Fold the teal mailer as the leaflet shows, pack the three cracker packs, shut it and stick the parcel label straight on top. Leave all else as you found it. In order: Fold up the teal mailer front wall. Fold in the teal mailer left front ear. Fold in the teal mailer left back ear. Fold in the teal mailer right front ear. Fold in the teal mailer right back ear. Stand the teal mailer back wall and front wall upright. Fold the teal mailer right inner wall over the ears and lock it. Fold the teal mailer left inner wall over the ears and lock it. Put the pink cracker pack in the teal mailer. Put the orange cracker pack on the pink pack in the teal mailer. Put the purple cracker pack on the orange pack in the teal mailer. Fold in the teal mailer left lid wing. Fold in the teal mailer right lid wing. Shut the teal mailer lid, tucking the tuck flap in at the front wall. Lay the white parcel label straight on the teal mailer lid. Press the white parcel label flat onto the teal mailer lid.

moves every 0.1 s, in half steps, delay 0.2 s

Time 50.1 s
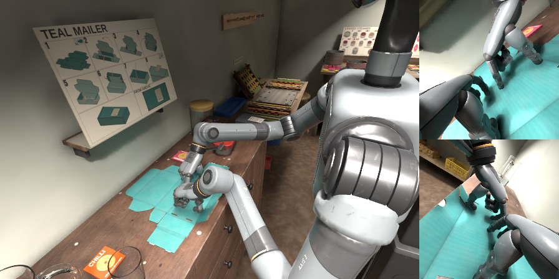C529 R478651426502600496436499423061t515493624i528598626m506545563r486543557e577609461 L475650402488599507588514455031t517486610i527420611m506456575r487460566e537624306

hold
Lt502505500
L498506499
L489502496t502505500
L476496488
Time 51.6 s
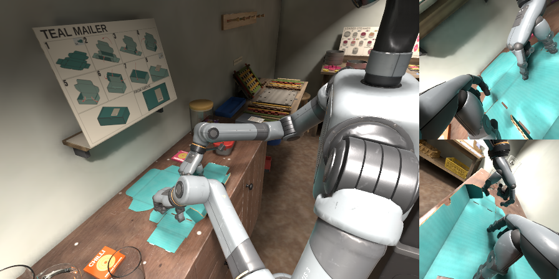C529 R478651426502600497436499423061t515493624i528598626m506545563r486543557e577609461 L461643389488599509574515435033t517488610i527420611m506456575r487460566e528617291

L477506507501536503500
L477506507501536504500
L477504507501536504500
L477506507501536503500
L476506509501536503500
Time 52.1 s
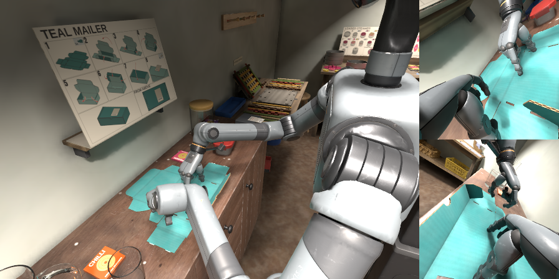C529 R478651426502600497436499423061t515493624i528598626m506545563r486543557e577609461 L457644390488598514550518415033t517488610i527420611m506456575r487460566e517608285

L476508509499534502500
L478510510499534502500
L481512513498536499500
L481512513496536499500
L481512513498534499500
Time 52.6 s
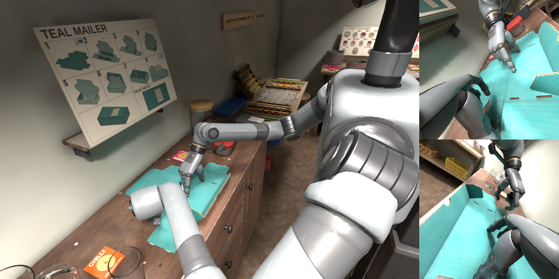C529 R478651426502600497436499423061t515493624i528598626m506545563r486543557e577609461 L452646392490598518514519403033t517488610i527420611m506456575r487460566e505598285

L486510512498528499500
L488508511498522499500e480488525
L492506506500512500500
L495504503500504500500
hold
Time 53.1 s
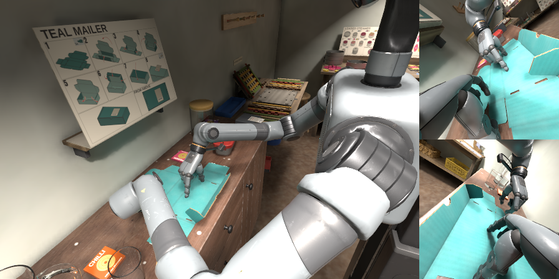C529 R478651426502600497436499423061t515493624i528598626m506545563r486543557e577609461 L449648395494598518487517402033t517488610i527420611m506456575r487460566e497593293

hold
L493516502
L490526499499498497500
L488530498
L489526501500498500500
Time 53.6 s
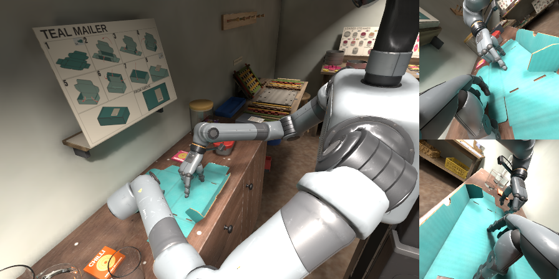C529 R478651426502600497436499423061t515493624i528598626m506545563r486543557e577608461 L449649396494598518483517403033t517488610i527420611m506456575r487460566e497593294

L496518507
R506532502 L502510513
L505508518
L505508518
L503508516
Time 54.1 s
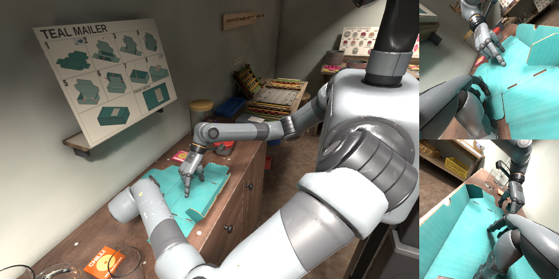C529 R478651426502600497436499423061t515493624i528598626m506545563r486543557e577608461 L448653397494598518485517403033t517487610i527420611m506456575r487460566e497595296

R505532504
L503500511501500498500t501498500
L502488513t501497500
L502482513
L503480516t502495498
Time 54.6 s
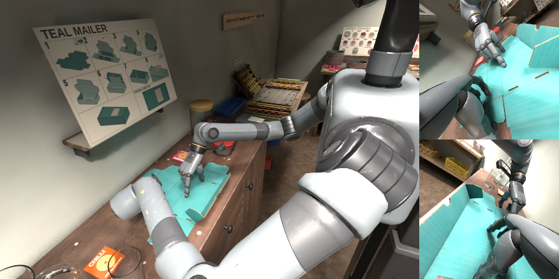C529 R478651426502600496436499423061t515493624i528597626m506545563r486543557e577609461 L448652397494598517485516402035t516490611i527420611m506456575r487460566e497595296

L505482518
L506484521t503494497
L505490518
Lt503493497
L504506514
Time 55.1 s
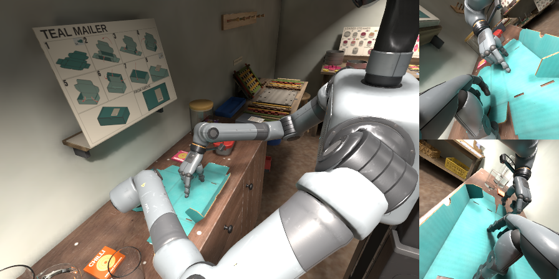C529 R478651426502600497436499423061t515493624i528597626m506545563r486543557e577608461 L449647399494598517485516402035t516490611i527420611m506456575r487460566e496593296

hold
hold
Lt503495499
Lt502496500
hold
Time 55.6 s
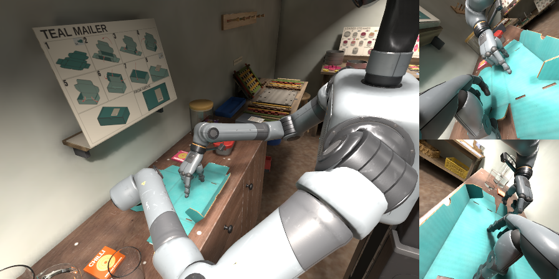C529 R478651426502600497436499423061t515494624i528598626m506545563r486543557e577608461 L449646399494598517485516402032t518486609i527420611m506456575r487460566e496593296

R504532501 L500510506t501497499i500502497
L494508494t500499500i500505498
L483506480t499500500
L477518472t499498500i500501501
L480532471t500491498i500505498m500500497r500500498
L489540482t501486497i499510496r500500497
